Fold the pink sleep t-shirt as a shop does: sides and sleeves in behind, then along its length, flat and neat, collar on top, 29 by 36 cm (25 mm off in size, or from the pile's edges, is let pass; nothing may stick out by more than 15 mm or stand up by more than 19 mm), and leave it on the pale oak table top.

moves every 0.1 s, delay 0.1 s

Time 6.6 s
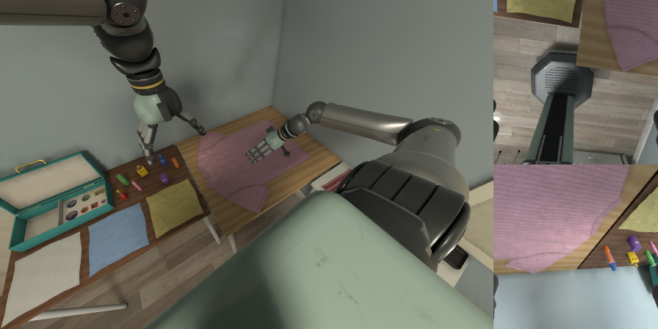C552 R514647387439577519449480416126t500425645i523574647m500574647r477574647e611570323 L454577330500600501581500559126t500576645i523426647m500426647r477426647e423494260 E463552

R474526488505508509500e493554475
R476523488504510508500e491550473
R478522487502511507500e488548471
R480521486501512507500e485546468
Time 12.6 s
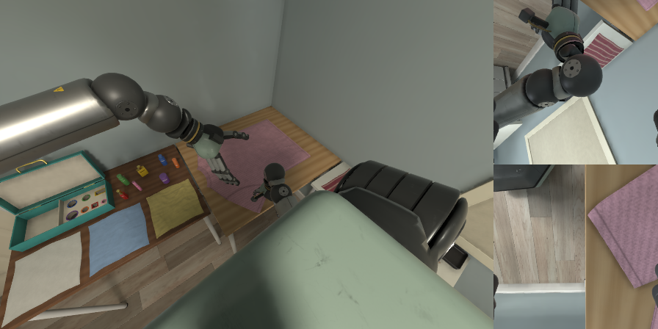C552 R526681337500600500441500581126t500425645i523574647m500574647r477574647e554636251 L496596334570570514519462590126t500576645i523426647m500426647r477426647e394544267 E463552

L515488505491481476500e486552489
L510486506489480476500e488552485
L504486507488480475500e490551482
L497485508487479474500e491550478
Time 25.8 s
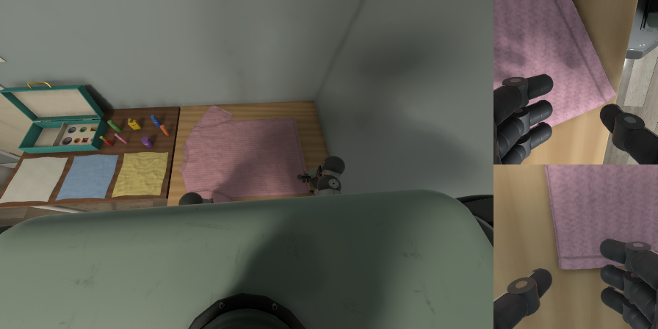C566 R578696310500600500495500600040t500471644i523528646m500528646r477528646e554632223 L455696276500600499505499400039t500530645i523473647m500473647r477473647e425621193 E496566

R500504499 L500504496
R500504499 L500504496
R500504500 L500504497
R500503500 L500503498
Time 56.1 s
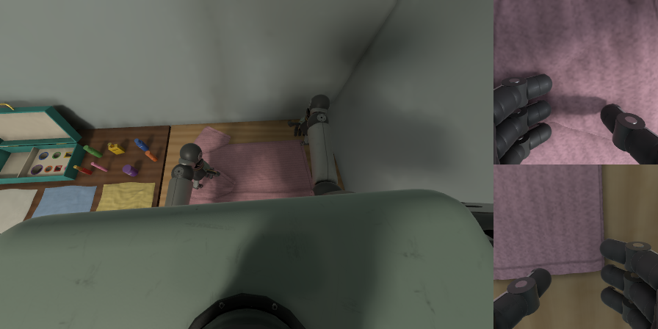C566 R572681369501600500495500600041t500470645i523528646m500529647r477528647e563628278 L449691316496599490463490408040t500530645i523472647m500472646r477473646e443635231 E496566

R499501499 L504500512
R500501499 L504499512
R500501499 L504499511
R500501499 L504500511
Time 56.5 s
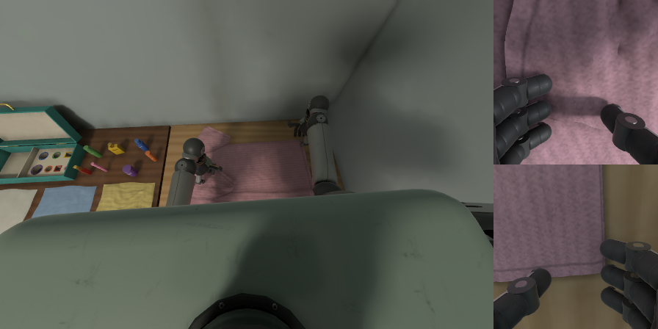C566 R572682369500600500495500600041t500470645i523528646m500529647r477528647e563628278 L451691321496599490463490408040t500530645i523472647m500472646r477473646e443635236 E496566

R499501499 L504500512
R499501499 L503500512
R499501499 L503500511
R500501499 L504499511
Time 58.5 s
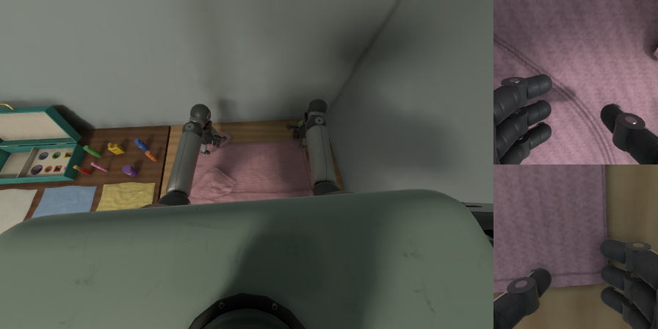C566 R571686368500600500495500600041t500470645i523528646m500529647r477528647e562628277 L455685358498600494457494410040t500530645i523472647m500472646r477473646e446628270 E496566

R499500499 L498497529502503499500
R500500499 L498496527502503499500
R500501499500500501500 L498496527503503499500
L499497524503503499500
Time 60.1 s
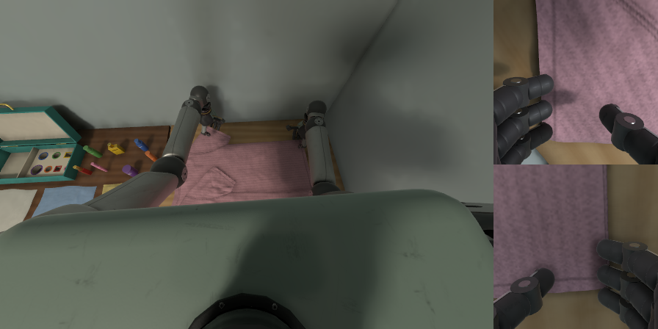C566 R571688368500600500495500600034t500474645i523526646m500525646r477525646e562628277 L454684383500600500450500413037t500528644i523474647m500473646r477474646e444613293 E496566

R500502501t500506498i500497499m500496499r500497499 L495507505t500501500i500499500m500500501r500499500
R500503500t500501500i500499500m500499500r500499500 L495507504500498500500i500499500
R500503500t500502500m500499500r500499500 L495506503i500499500r500499500
R500502500t500498501i500500501 L496505502
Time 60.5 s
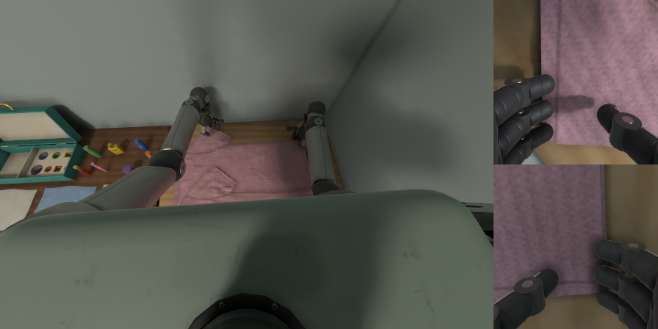C566 R571690369499600500495500600029t500476644i523524646m500523646r477524646e562628278 L452688385500600500453500412036t500527644i523474647m500474647r477474646e443610297 E496566

R500502499 L498505500500499500500m500500499
R500503499 L499505499
R500503499i500499500 L500505499
R499504499 L500507498
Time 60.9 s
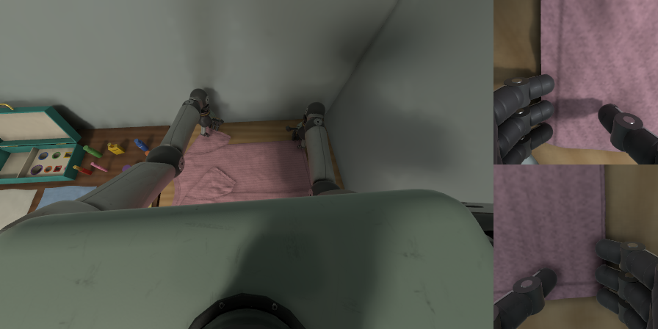C566 R572691369499600500495500600031t500475645i523525647m500524646r477524646e562628278 L451691386500600500453499411036t500528644i523474647m500474646r477474646e443608299 E496566

R499504499 L500507498
R500502498 L500505498
R500503498m500501500 L500503498t500499500i500501500
Rt500499500 Lt500495499i500502500m500502500r500502500
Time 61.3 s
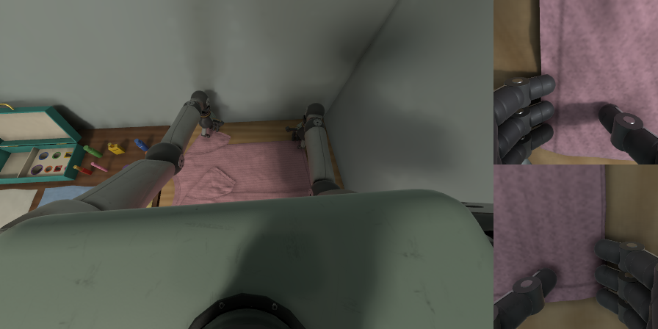C566 R572692370500600501495499600031t500475645i523524647m500523646r477524646e562628279 L451693387500600500453500412036t500528644i523475646m500474646r477474646e443606301 E496566

Rr500500501 Lt500494499i500503500
Lt500494499m500502500r500502500
Rm500501501 Lm500502500r500502500
Rt500499501 Lt500499500
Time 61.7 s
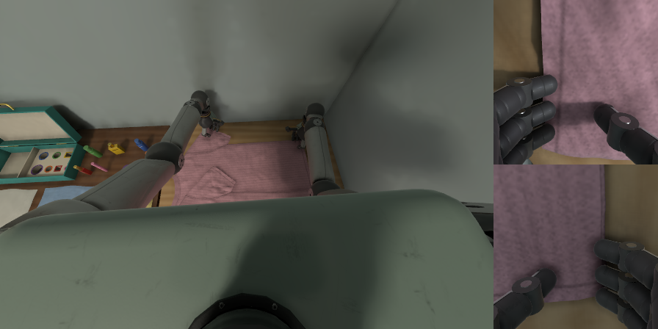C566 R572692370500600501495499600031t500474645i523523647m500523647r477523646e562627279 L451693387500600501453500412029t500523644i523477646m500477646r477477646e443606301 E496566

Ri500501500
Ri500499500m500500501r500500501
R500503497t500503500i500496500m500496500r500496500 L499502496t500494499i500504500m500504500r500504500
R500503496t500505500i500495500m500495500r500495500 L498502495t500486495i500509498m500508498r500508498
R500503495i500495500m500494500r500495500 L498502494t500479492i500512497m500512497r500512497
R500503495t500505500i500495500m500495500r500495500 L498502493t500481492i500512497m500511497r500511497
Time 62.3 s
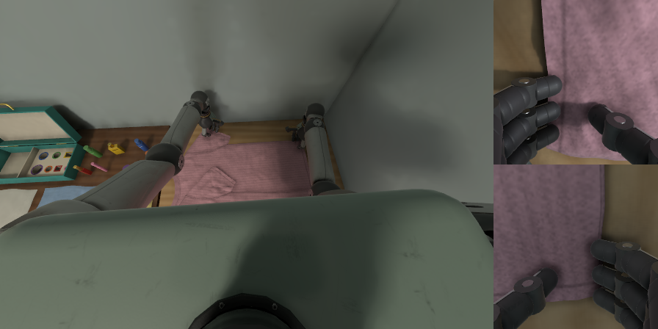C566 R572692369500600501495499600024t500477645i523520647m500519647r477520646e562628278 L451693386500600500453500412012t500513641i523484644m500483644r477483644e443607300 E496566

R500503495t500505500i500495500m500495500r500495500 L498501494t500486495i500509498m500509498r500509498
R500503495t500505500i500495500m500495500r500495500 L498500495500500500500i500507499m500507499r500507499
R500503495t500505500i500495500m500495500r500495500 L498500495t500494499i500506499m500507499r500506499
R500503495t500504500i500495500m500495500r500496500 L498500495t500494499m500508499r500505500
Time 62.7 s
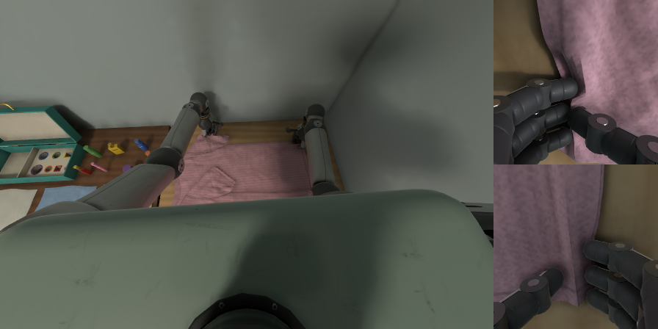C566 R572692368500600500495500600016t500481645i523515647m500515647r477515646e562628277 L450694385500600500453500412000t500503637i523493643m500488644r477492643e443609299 E496566

R500503495t500504500i500495500m500495500r500496500 L498500495t500494498i500504500m500509498r500504500
R500503496t500504500i500495500m500495500r500496500 L498501495t500493498i500504500m500510498r500504500
R500503496t500504500i500495500m500495500r500496500 L498501495t500493497i500504499m500512496r500504499
R500503495t500504500i500495500m500495500r500496500 L498501495t500493497i500504499r500504499
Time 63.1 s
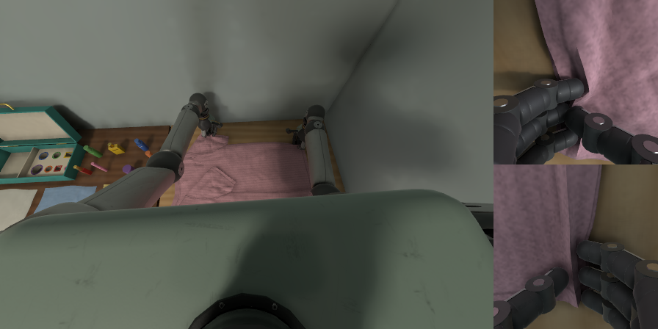C566 R572692367500600500495500600006t500486644i523510647m500509647r477510646e562629276 L450693384500600501453500412000t500499637i523497642m500490645r477497642e442611297 E496566

Rt500504501i500495500m500495500r500496501 L498501496t500493497i500504499m500511496r500503499
Rt500504501i500495500m500495500r500496501 Lm500512496
Rt500504500i500494499m500494499r500495500 Lr500502500
Rt500499500i500495500m500498499r500494500 Lt500493497i500502500m500514496r500502500
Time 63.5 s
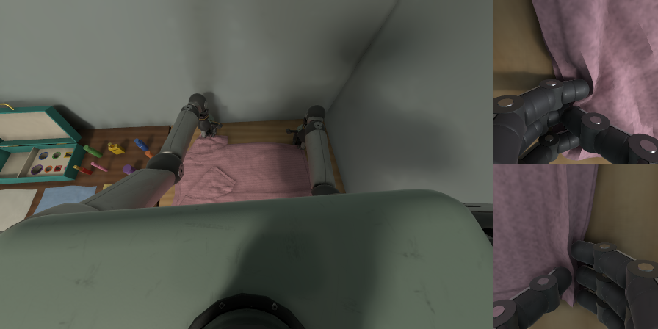C566 R572692367500600501495499600001t500488646i523504647m500507648r477505647e562629276 L449693383500600501453500412000t500498637i523501642m500489646r477500642e442612296 E496566

Rt500507497i500496498m500494497r500496498 Lm500514495
Rt500516492i500493496m500489495r500493496 Li500502500r500502500
Rt500524487i500489494m500485493r500490494 Lt500492496m500515495r500502500
Rt500525487i500489495m500484493r500490495
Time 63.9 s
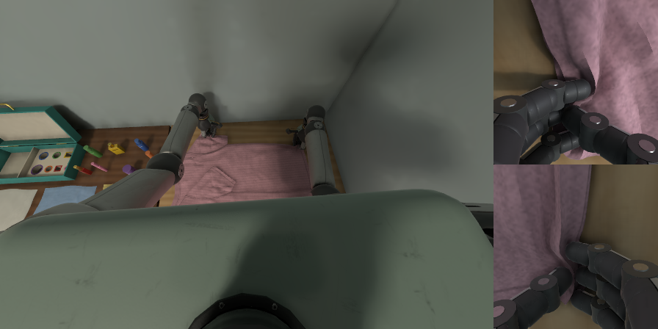C566 R572692367500600500495500600001t500489645i523500645m500507647r477499644e562629276 L449693383500600501453500412000t500498638i523502642m500489646r477502642e442612296 E496566

Li500502500
Lt500491495i500502499m500516494r500502499
Rr500499499 Li500503499
Ri500496497
Lr500501500
hold
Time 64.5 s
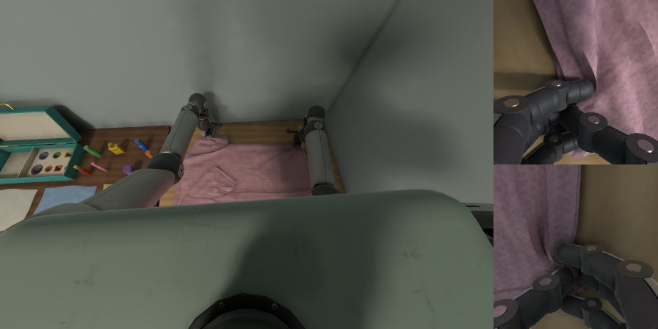C566 R572692367500600501495499600000t500490645i523495643m500508647r477492641e562629276 L449693384500600501453501412000t500497638i523505641m500489647r477504641e442612296 E496566

hold
R500500498 L499496496
R500497498 L500489494
R500494497 L500483493m500517493r500501500
R500492496 L500480490
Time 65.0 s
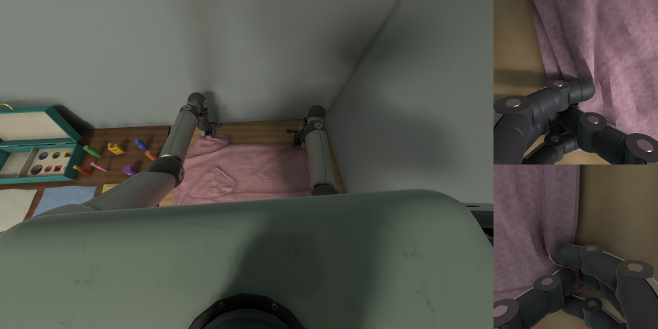C566 R572691366499600500495500600000t500492644i523494642m500510648r477492641e562629275 L449690381500600500453500411000t500497638i523505641m500488647r477504641e442613293 E496566

R500492495502500500500m500480492 L501479488501497502500t500491496
R500492495504500500500 L501478486503493505500
R500492494504500500500m500479491 L501477484503490506500i500501500m500518493
R500492494504499500500 L501479483503490505500t500491495r500501500
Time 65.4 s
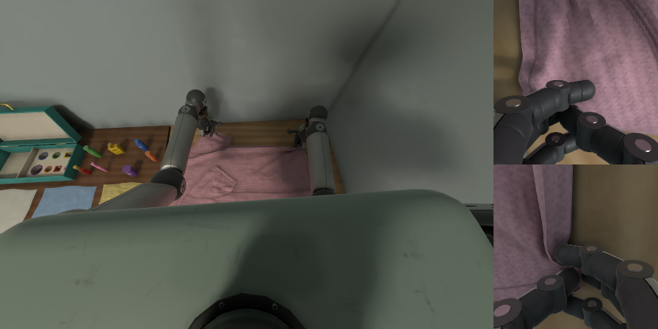C566 R572688364500600505495495600000t500494644i523494642m500511649r477492641e561631270 L449680376494600503462501408000t500496639i523505641m500488648r477505642e442621284 E496566

R500496495 L501487489502495503500i500502500
Lt500491494m500520492
Lt500491495i500501500r500501500
L500500500500500500500t500497498i500498501m500516494r500498501
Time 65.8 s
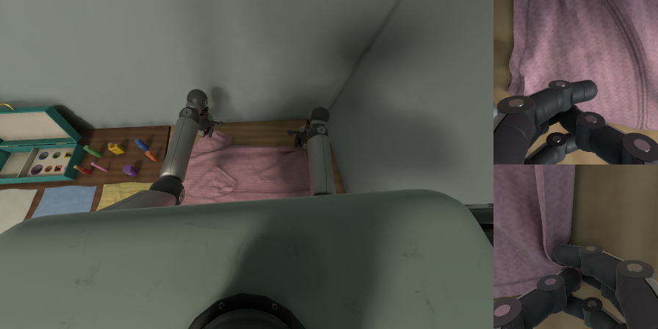C566 R572687363499600506494493600000t500494644i523494642m500511649r477492641e561631269 L449677373491599505466502406000t500496639i523507641m500488648r477505642e441623281 E496566

Lt500503501i500494503m500512496r500495503
Ri500497499 Lt500508503i500492504m500508498r500492504
Lt500509503i500492503m500506498r500493503
Li500495502r500495502
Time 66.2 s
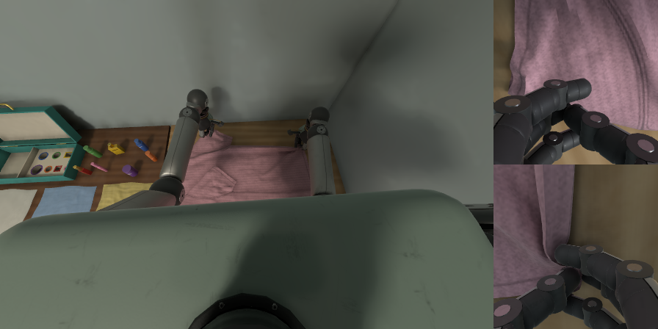C566 R572687363499600506494494600000t500494644i523494642m500511649r477492641e561631268 L450677373491599505466502406000t500501640i523501644m500490649r477500645e441623281 E496566

Rr500499500 Lt500507502i500495501m500503498r500496501
Ri500497498 L500500501t500515503i500487502m500493500r500487502
L501501502500501499500t500523502i500481501m500482500r500482501
L502502502t500526502i500479501m500478500r500479501
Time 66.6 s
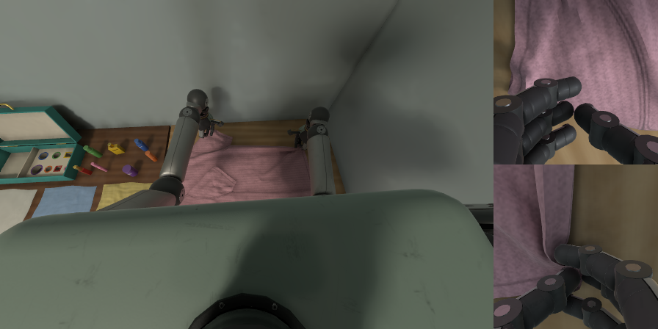C566 R572687363499600506494494600000t500494644i523493642m500511649r477492641e561631268 L450677374492600505465502406011t500514644i523489646m500485648r477489647e441622281 E496566

L502503502500502499500i500484500m500484499r500484500
L502503503500502499500i500487500m500490499r500487500
L502503504500501498500t500505500
L502503504499501498500m500498500
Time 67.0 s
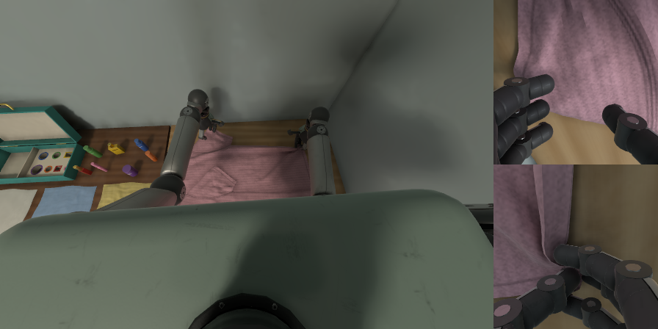C566 R572687363499600506494494600000t500494644i523493642m500511649r477492641e561631268 L451679376494600505463502407046t500533645i523471647m500469647r477471647e442621283 E496566

L503504504499502498500
L503504504500502498500
L502503505500502499500t500499500
L502503505500502499500
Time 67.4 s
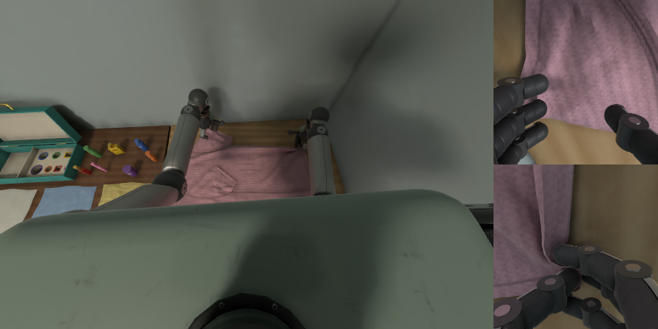C566 R572687363499600506494494600000t500494644i523493642m500511649r477492641e561631268 L452681378496600504461502408047t500533645i523469647m500468647r477469647e443619286 E496566

L502504504500502498500m500501499
L502504504500502498500
L503504504500502499500
L503504504500502499500
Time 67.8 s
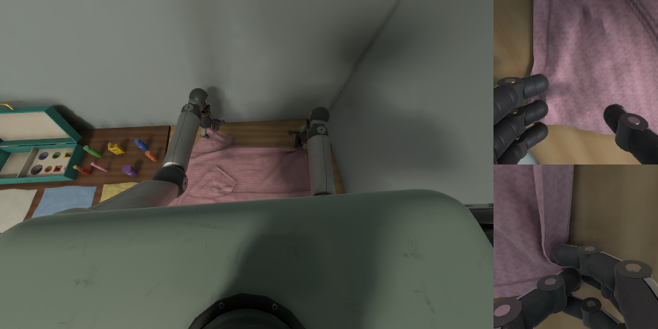C566 R572687363499600506494494600000t500494644i523493642m500511649r477492641e561631268 L453683380498600503458502409045t500533645i523469647m500469646r477469647e444618288 E496566

L502503503500501498500
L501502503500501498500
L501502502
L501501502500501499500
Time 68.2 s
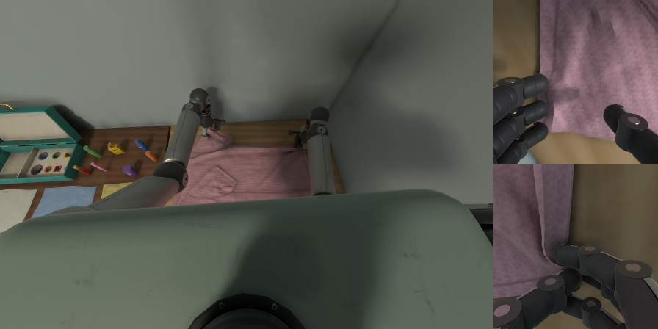C566 R572687363499600506494494600000t500494644i523493642m500511649r477492641e561631268 L454684382501600503456503410045t500532645i523469647m500469646r477469647e444616290 E496566

L501502501
L501503500
L500505499
L499507499
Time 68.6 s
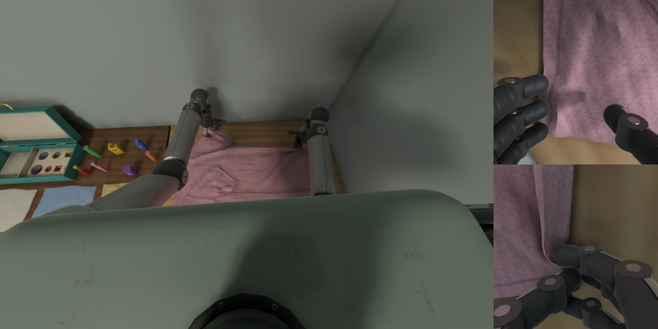C566 R572687363499600506494494600000t500494644i523493642m500511649r477492641e561631268 L455686383501600503456503410045t500532645i523469647m500469646r477469647e444615292 E496566

L499508499
L500509498
L500508499
L500508499
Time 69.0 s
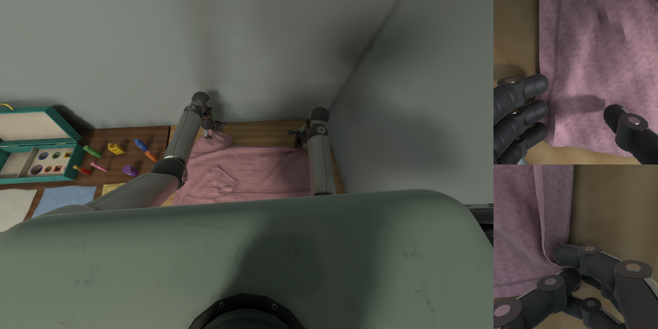C566 R572687363499600506494494600000t500494644i523493642m500511649r477492641e561631268 L455691383501600503456503410045t500532645i523469647m500469646r477469647e444614293 E496566

L500507499
L500506499
L499504499
hold
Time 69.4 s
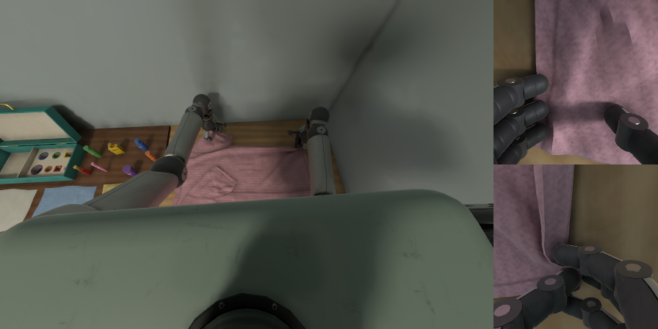C566 R572687363499600506494494600000t500494644i523493642m500511649r477492641e561631269 L454693383501600503456503410045t500533644i523470646m500469646r477470647e444613294 E496566

Lr500499500
Lt500500501
hold
hold
L500503497t500498500i500503500m500502500r500503500
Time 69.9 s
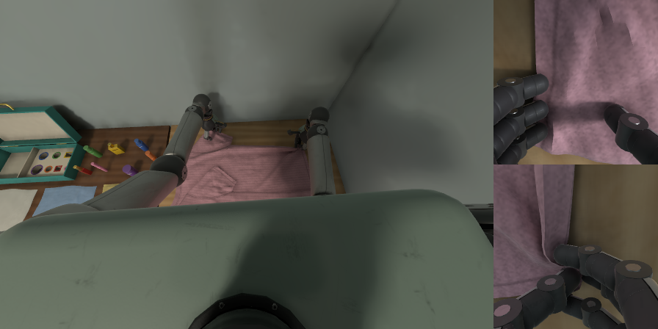C566 R572687363499600506494494600000t500494644i523493642m500511649r477492641e561631269 L454693383501600502456503410045t500533645i523470646m500470646r477469647e444613295 E496566

L499503496t500495500i500505500m500504500r500505500
hold
Lt500495500i500505500m500504500r500505500
L499503497t500495500i500505500m500504500r500505500
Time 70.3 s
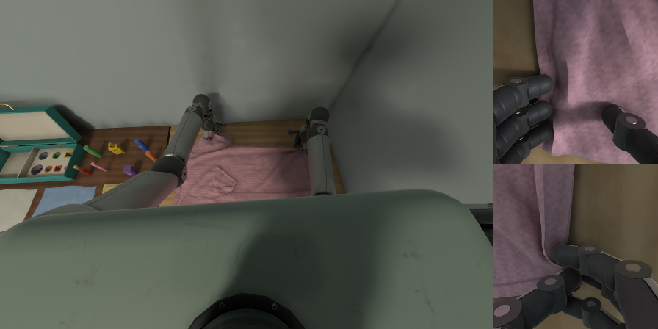C566 R572687363499600506494494600000t500494644i523493642m500511649r477492641e561631269 L454693383501600502456503410040t500530645i523474646m500473646r477473647e444613294 E496566

L499503496i500505500m500504500r500505500
Lt500496500i500505500m500504500r500505500
L499503497t500496500i500505500m500504500r500505500
L499503497t500496500i500505500m500504500r500505500
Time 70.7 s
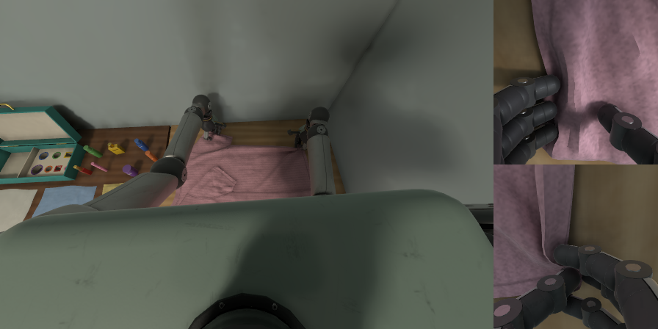C566 R572687363499600506494494600000t500494644i523493642m500511649r477492641e561631269 L454693382501600503456503410031t500527645i523480646m500478646r477479647e444614293 E496566

L499503496t500496500i500505500m500504500r500505500
Lt500496500i500505500m500504500r500505500
Lt500496500i500505500m500504500r500505500
L499503496t500496500i500505500m500504500r500505500
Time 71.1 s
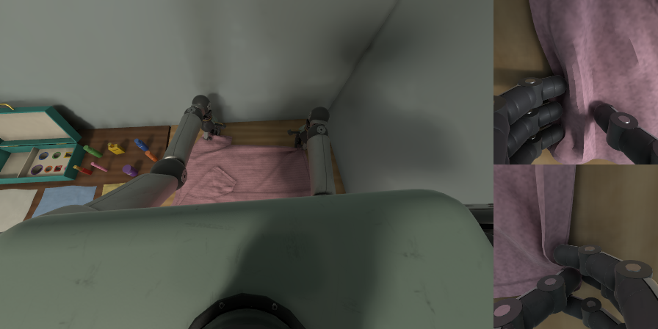C566 R572687363499600506494494600000t500494644i523493642m500511649r477492641e561631269 L454693382501600503456503410024t500524644i523484646m500482646r477484647e444614293 E496566

Lt500496501i500505500m500504501r500505500
L499503496t500496501i500505500m500504501r500505500
Lt500496500i500505500m500504500r500505500
Lt500495500i500505500m500505500r500505500
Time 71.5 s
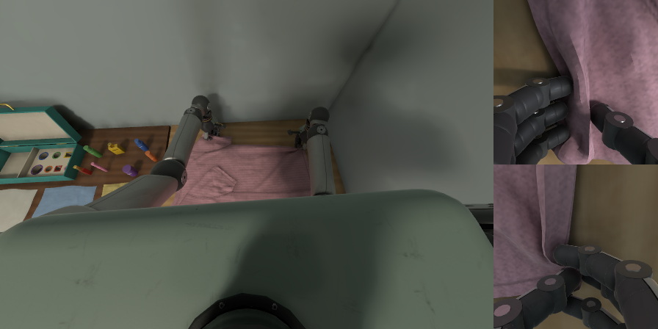C566 R572687363499600506494494600000t500494644i523493642m500511649r477492641e561631269 L453693381501600503456503410016t500520645i523490647m500486647r477489647e444615292 E496566

Lt500495500i500505500m500505500r500505500
Li500505500m500505500r500505500
L500503497t500496500i500505500m500505500r500505500
Lt500495500i500505500m500505500r500505500
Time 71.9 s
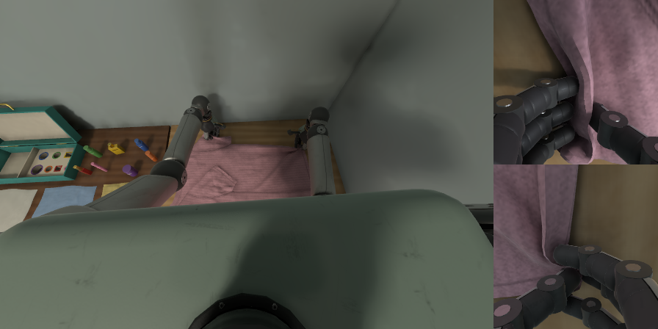C566 R572687363499600506494494600000t500494644i523493642m500511649r477492641e561631269 L453693381501600503456503410006t500516645i523495647m500492647r477495647e443615292 E496566

Li500505500m500505500r500505500
Lt500495500m500506500
Lt500499500i500501500m500504500r500501500
Lt500490496i500506497m500506497r500505497
Lt500481491i500510495m500511494r500510495
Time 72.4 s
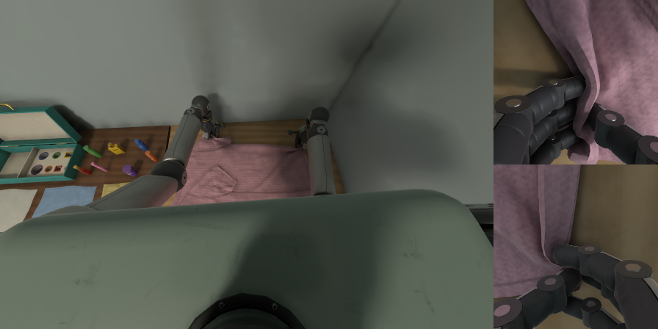C566 R572687363499600506494494600000t500494644i523493642m500511649r477492641e561631269 L453693381501600503456503410002t500514646i523499647m500495648r477499647e443615292 E496566

Lt500474486i500514493m500515492r500513493
Lt500476487i500511494r500510495
Lm500516493
Li500506497
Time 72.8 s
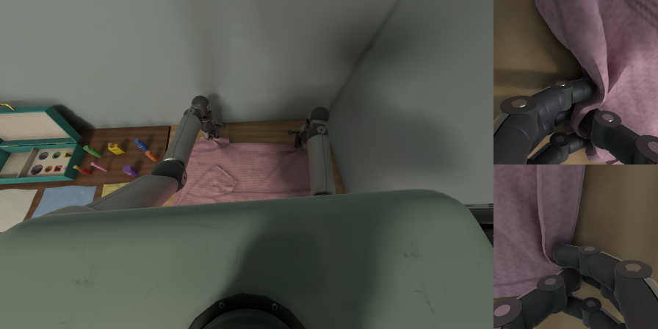C566 R572687363499600506494494600000t500494644i523493642m500511649r477492641e561631269 L454693381501600503456503410000t500511644i523507643m500493647r477509641e444615291 E496566

hold
Lr500501500
Re502498506 L499502498499500500500
L500497497498500501500
R500498499 L500490496497500501500
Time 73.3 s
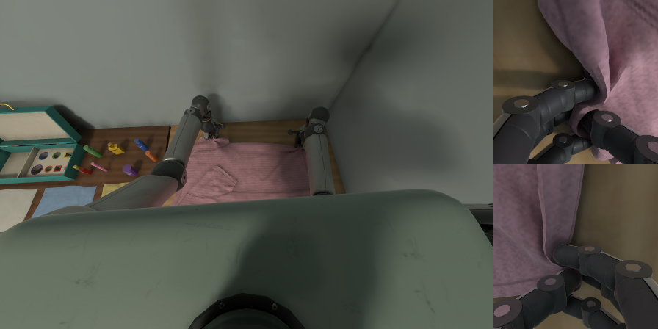C566 R572687363499600506494494600000t500494644i523493642m500511649r477492641e561631270 L454692381501600502456502410000t500509644i523507643m500492648r477510641e444615292 E496566

L500484494t500480489
R500497498501500499500 L500481492
R500497497 L500480489501497502500
R500497497501500500500 L501480488502494504500
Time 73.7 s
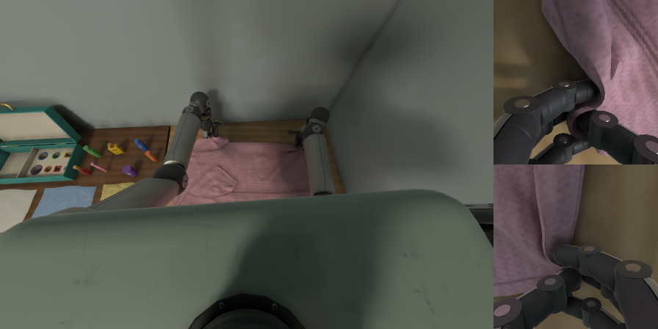C566 R572686363500600507494493600000t500494644i523493642m500511649r477492641e561631268 L454685378499600501458500409000t500508643i523508643m500491648r477511641e444618287 E496566

R500498497 L501480486503492505500
R500498498501500500500 L501479484504491505500
R500497496503500500500 L501480483504491505500
R500495493504500500500 L501480481504491505500
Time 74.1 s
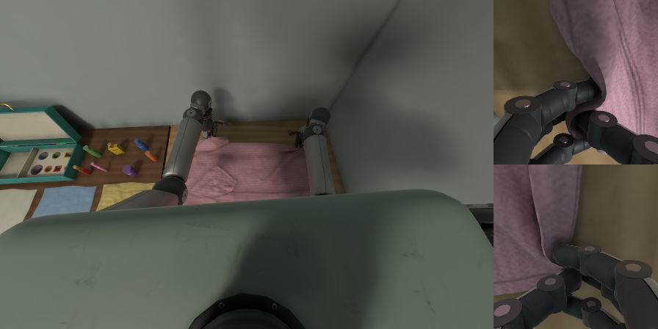C566 R572685362500600510494490599000t500494644i523493642m500511649r477492641e561632266 L454676371491599506470503405000t500507643i523509643m500490649r477511641e442624279 E496566

R500494492504500500500 L501482480505491505500i500503498
R500494492504500500500 L501484479505491505500
R500495492504500501500 L501486478505491504500
R501496492504500500500 L502487477505491503500
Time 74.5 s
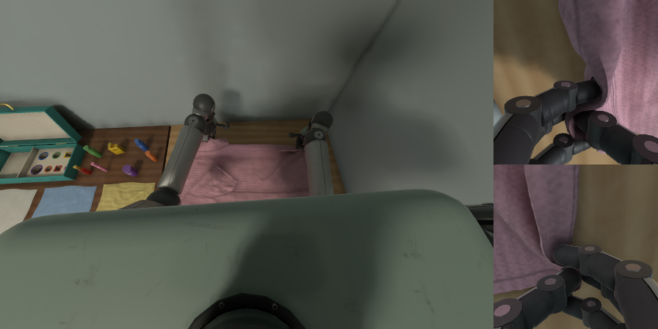C566 R572683359500599515494485599000t500494643i523493642m500511649r477492641e560633262 L455670364484598512481508402000t500507643i523509642m500490649r477511641e438627273 E496566

R500496492504500500500 L502489477506492503500
R500496491504500500500 L501491476506492503500
R500497491504500500500 L501493476506492502500
R501498491504500500500e496500490 L502494475506492501500
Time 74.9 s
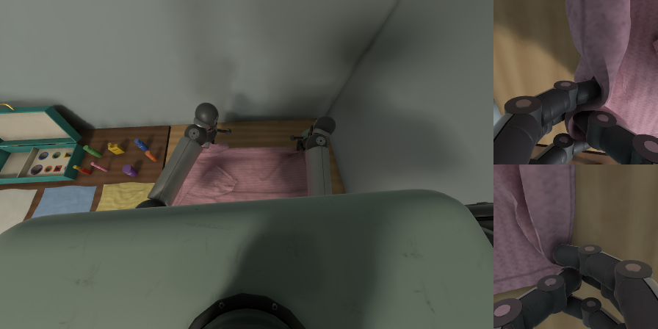C566 R572682356499598521494479598000t500495643i523493642m500511649r477492641e557634256 L455665354478596518493517402000t500506643i523510642m500490649r477511641e429629265 E496566

R501498491504500500500e496500490 L502497475506492501500m500520491
R500498491504500500500e498500486 L501499476506491500500
R500499490504500501500e500500485 L501501475506491499500
R501500490505500501500e501500487 L502502475507492499500
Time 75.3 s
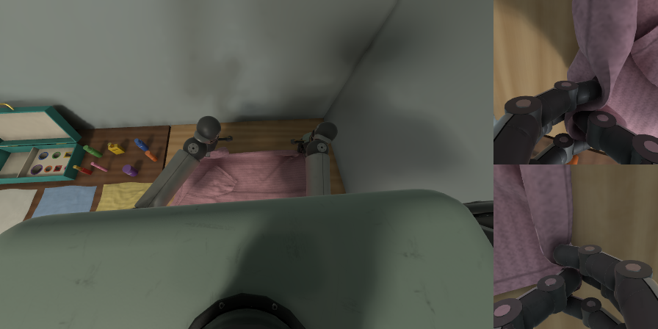C566 R573681353500597526495474596000t500495643i523493642m500511649r477492641e555635250 L456665344474593524506527404000t500506643i523510642m500490649r477511641e419629259 E496566

R501501490505500501500 L502504476507492499500
R500502487506500501500 L502507477506491498500
R500503485506499502500 L502509478506491497500
R501502489505499502500 L501510478506491496500
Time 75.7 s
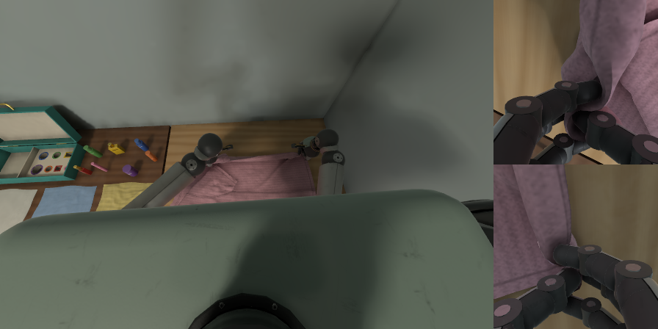C566 R573682349499594534494466594000t500495643i523493642m500512649r477491641e555635242 L456668333473591531520537409000t500506642i523510642m500490649r477511641e406625255 E496566

R500502492504500501500 L501511479506491496500
R500503493504500500500 L501513480506491496500
R501504493504500500500 L501514482506492496500
R501504493504500500500 L501514484505492496500
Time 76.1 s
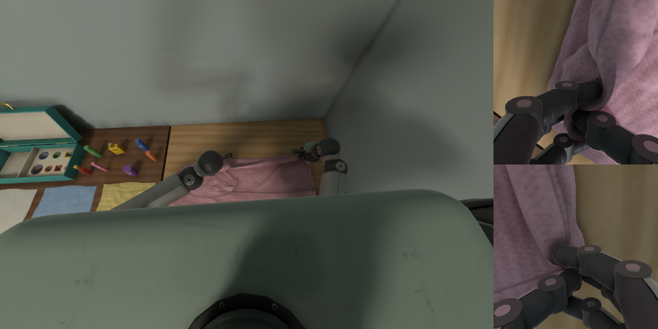C566 R573683346498592539495461592000t500495643i523492641m500512649r477491641e554635238 L457673326474590536533543416000t500506642i523511641m500490649r477511641e399622254 E496566

R501503493505500500500 L501514486505492496500
R501504493505500500500 L501514488504492496500
R501504495504500501500 L501514489503494496500
R501504496503500501500 L501513490502496497500
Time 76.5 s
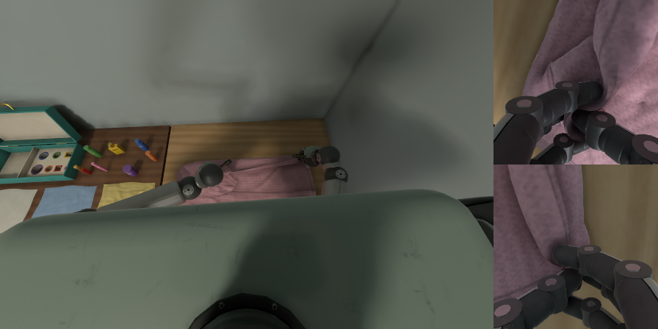C566 R573685344497589545495454589000t500495643i523492641m500512649r477491641e556634230 L457680320475588539546547424000t500506642i523511641m500489649r477511641e392617258 E496566

R500505495502500500500 L501513492
R500505496 L501512494500499500500
R501503497 L501509495
hold
